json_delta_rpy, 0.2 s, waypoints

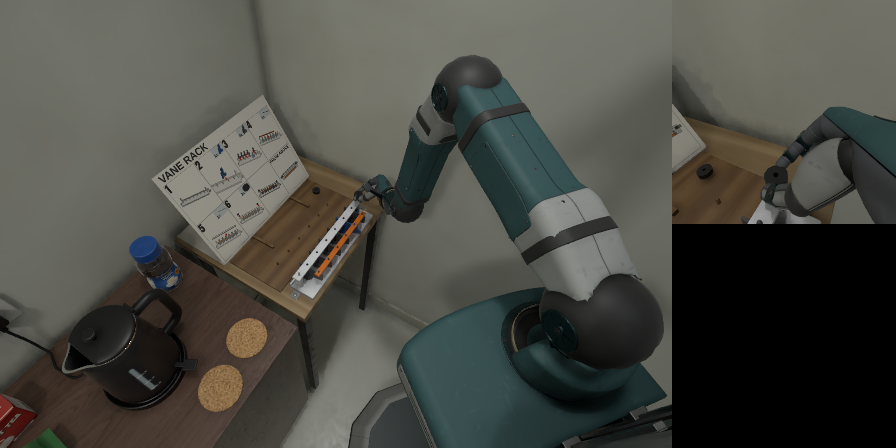R 657 43 95, 48 52 -71, 74 -68 0, 10, tips 15 30 124, 15 65 125, 6 44 66. Base. Camera -9 342 878, 59 -20 -79, -32 -95 0

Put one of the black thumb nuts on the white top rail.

{"arm": {"position": {"x": 0.5, "y": 1.0, "z": -7.0}, "rotation": {"roll": -0.3, "pitch": -0.9, "yaw": 0.5}, "grip": 0.00, "thumb": {"thumb_x": 0.2, "thumb_y": 4.3, "thumb_z": -1.0}, "index": {"index_x": 0.4, "index_y": -4.5, "index_z": -1.0}, "middle": {"middle_x": -0.3, "middle_y": 0.5, "middle_z": 0.5}}}
